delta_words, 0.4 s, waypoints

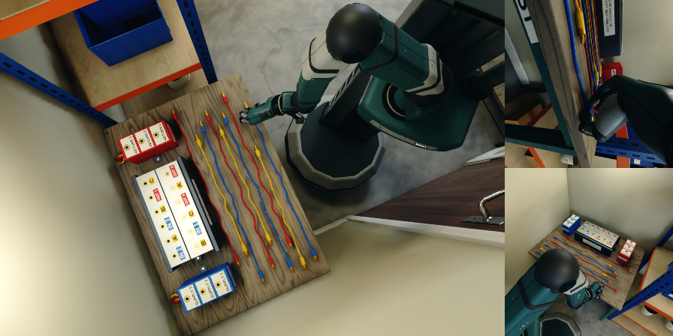R -26 1031 329, -44 78 45, -81 -13 -57, 4, tips 16 33 106, 18 59 108, 6 43 74. Base. Camera 1032, -1 99 12, 100 1 0

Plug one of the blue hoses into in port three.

R left 1 down 2 tipaway 0 close 4t505525484i505476482m500500495
